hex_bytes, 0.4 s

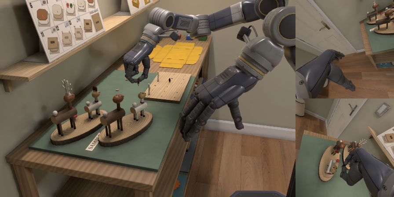R -51 407 923, -6 100 -5, -79 -8 -61, 0, tips 18 36 106, 19 55 108, 6 45 64, -10 42 58, -22 41 52. L 124 332 512, 0 100 0, 99 0 12, 96, tips 15 12 123, 21 -106 124, 4 -106 125, -13 -107 122, -28 -104 102. Base. Camera 565, -2 45 89, 100 3 0

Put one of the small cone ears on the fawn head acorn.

8427F68AB800800800FF8800800800800800800800800800800800800800800800800800800800800800000800800800800800800800800800800800800800800800800800800
